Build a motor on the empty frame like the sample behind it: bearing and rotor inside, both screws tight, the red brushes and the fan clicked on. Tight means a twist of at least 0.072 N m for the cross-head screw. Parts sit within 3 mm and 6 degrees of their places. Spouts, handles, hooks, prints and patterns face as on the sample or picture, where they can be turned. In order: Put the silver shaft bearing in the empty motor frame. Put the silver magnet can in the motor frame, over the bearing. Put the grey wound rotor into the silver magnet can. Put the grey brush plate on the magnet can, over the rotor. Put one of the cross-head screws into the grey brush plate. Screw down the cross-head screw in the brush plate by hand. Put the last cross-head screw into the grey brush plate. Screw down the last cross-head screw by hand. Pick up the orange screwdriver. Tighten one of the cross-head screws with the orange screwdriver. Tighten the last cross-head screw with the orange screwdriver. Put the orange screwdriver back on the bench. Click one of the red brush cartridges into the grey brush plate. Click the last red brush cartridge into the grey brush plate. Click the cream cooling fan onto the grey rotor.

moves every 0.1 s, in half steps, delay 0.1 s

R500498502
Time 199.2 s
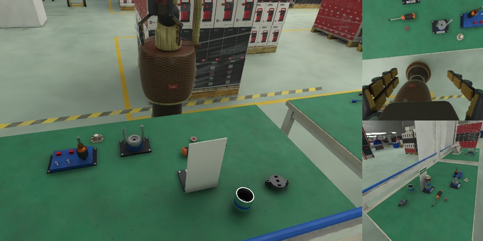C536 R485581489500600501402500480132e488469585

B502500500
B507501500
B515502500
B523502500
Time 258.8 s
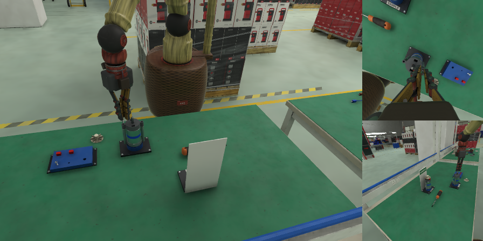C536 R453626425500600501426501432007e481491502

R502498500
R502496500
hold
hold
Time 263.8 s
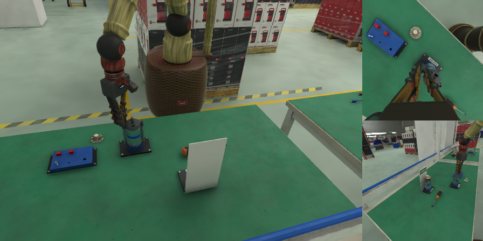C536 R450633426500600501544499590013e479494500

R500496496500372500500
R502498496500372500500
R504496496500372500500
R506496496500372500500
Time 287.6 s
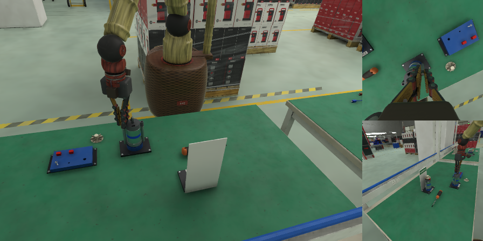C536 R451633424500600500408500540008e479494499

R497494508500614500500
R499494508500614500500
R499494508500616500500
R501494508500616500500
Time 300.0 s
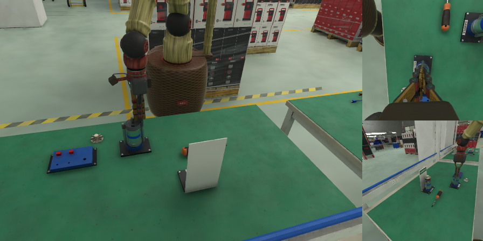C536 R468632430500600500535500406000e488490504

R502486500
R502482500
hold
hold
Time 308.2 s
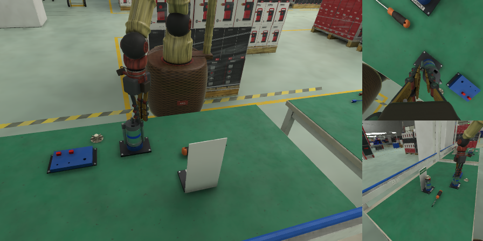C536 R468633431500600500462500408013e487490504

R500498496500378500500
R502496496500386500500
R502496498500426500500
R502496502498476500500
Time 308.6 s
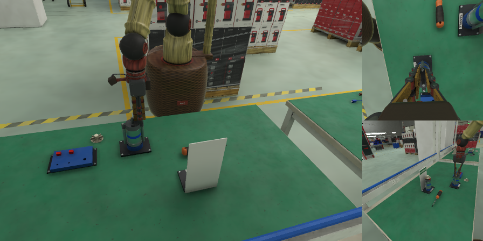C536 R468633430500600501533501406011e487490503

R502496506498540500500
R502496506498590502500
R503496508500618500500
R503496508500622500500
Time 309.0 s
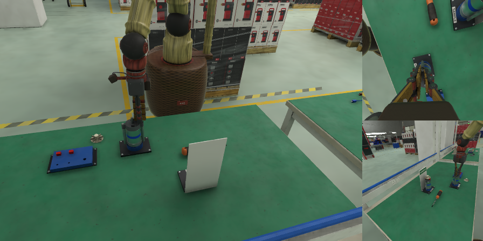C536 R468633431500600500486500401007e487490504

R505496508500622500500
R506496506500622500500
R508496507500622498500
R508496505500622498500
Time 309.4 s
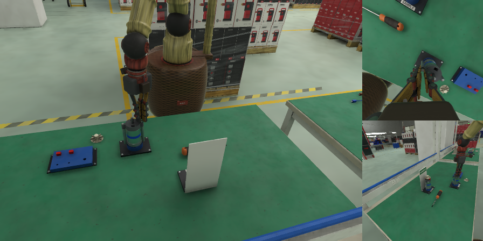C536 R468633432500600500417500445007e488490505

R508496503500622500500
R508496501500622500500
R508496501498622500500
R508496499498622500500
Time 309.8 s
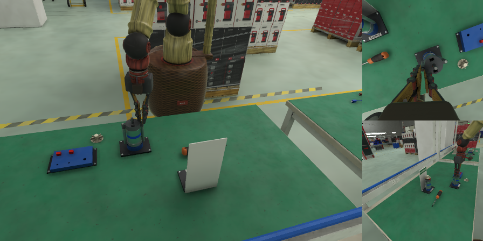C536 R470633432500600501403499525007e488490505

R506496498498622500500
R506496496498622500500
R504496496498622500500
R504496496498622500500
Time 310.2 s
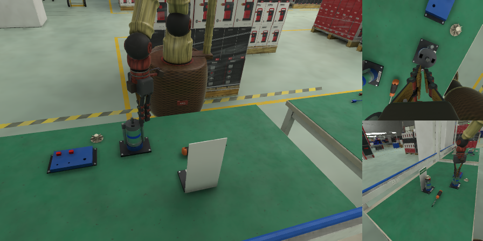C536 R471633431500600501455499589007e489490504

R502496494498622500500
R500496494498622500500
R498496496498622500500
R498496496498622500500
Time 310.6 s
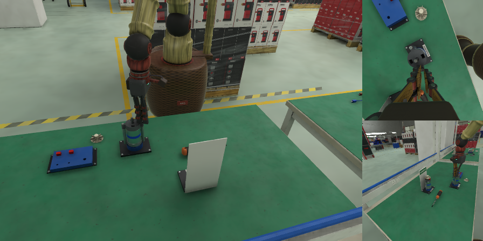C536 R471633430500600501536499593007e489490503

R496496498498622502500
R496496498500622502510
R496496500500622500506
R496496500498614500500
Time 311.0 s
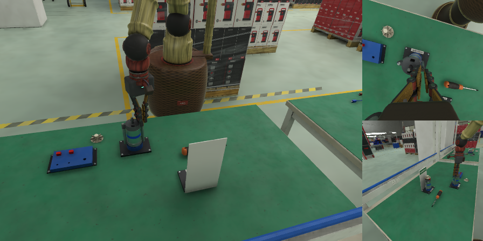C536 R470633429500600501589499545007e488491503

R498496502498574502500
R500496502500530502500
hold
R502498502500500500500
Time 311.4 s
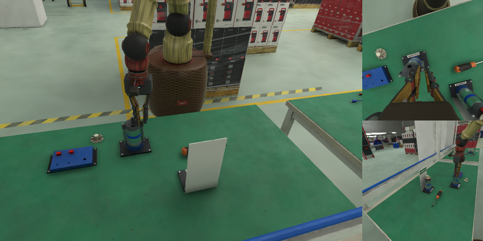C536 R469633429500600501600500503013e488491503

hold
hold
hold
R504496502500454500500
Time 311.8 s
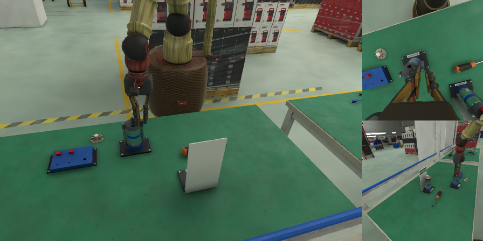C536 R469633429500600500600500503013e488491503

R506494502500406500500
R508494505500380500500
R508496507500378500500
R505498508500378500500
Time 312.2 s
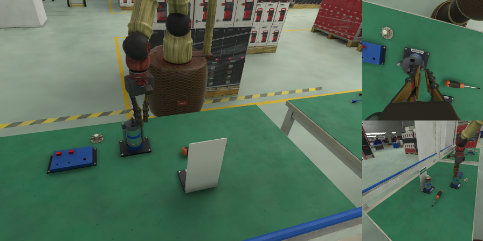C536 R470633429500600500574500568013e489490503

R503498508500378500500
R503496508500378500500
R503496510500378500500
R501496510500378500500
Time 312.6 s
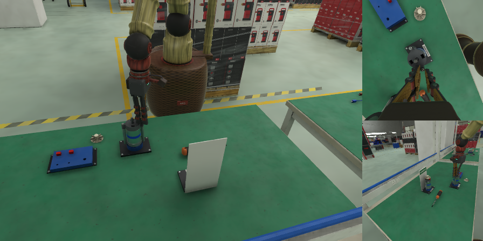C536 R471633430500600500498500600013e489490504

R499498510500378500500
R497496508500378500500
R498496506500378500500
R496496506500378500500
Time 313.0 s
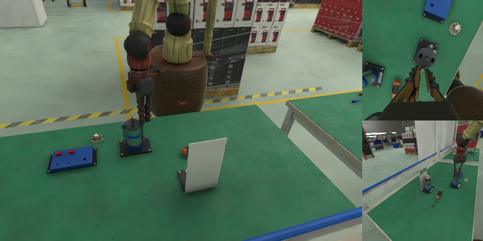C536 R470633431500600500424500565013e489489505

R496496506500378500500
R494496504500378502500
R494496502500378502500
R496498502500378500500
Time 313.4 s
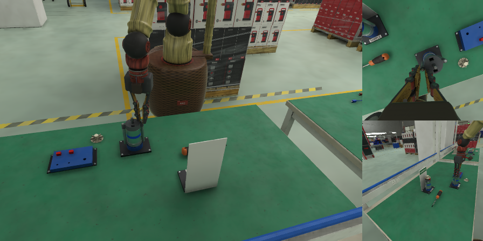C536 R469633432500600500400500498013e488489505

R496498500500380500500
R496496498500380500500
R496496498500378502500
R498496498500378500500
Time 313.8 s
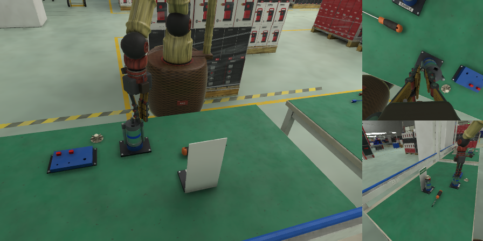C536 R468633431500600500443500418013e487490504

R500498496500378500487
R500498496500378500500
R502498496500386500500
R502496498500424500500
